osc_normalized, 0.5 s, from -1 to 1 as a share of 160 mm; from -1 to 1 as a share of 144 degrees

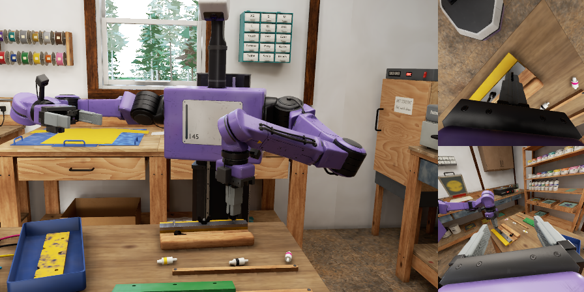R 482 -266 273, 32 95 -7, 95 -31 5, 94. L 455 120 62, 0 0 -100, 65 76 0, 3. Camera 1385 232 413, -97 -16 -20, -17 99 2

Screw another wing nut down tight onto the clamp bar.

[0.000, 0.000, 0.000, 0.000, 0.000, 0.000, -1.00, 0.000, -0.001, -0.027, 0.000, 0.000, -0.002, 0.99]
